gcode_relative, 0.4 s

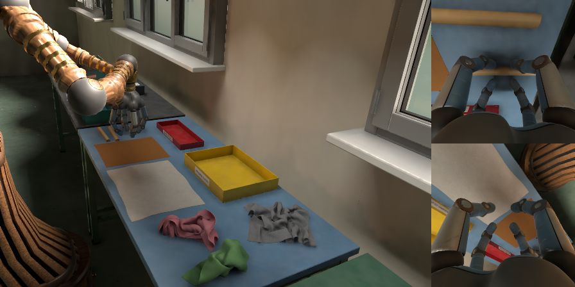R 469 -242 219, 0 0 -100, 0 100 0, 54, tips 0 -37 179, 36 0 179, 0 36 179, -36 0 179. L 632 293 29, 1 -1 -100, -70 71 -1, 51, tips 0 35 178, 36 0 178, 0 -36 178, -36 0 178. Base. Camera 49 -1652 808, 48 78 -40, 87 -50 6

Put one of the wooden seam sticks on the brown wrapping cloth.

T1 G91 G1 X0.0 Y0.0 Z0.0 A0.0 B0.0 C0.0 S53.7
T2 G91 G1 X-0.3 Y-0.4 Z-2.5 A0.0 B0.0 C0.0 S52.0
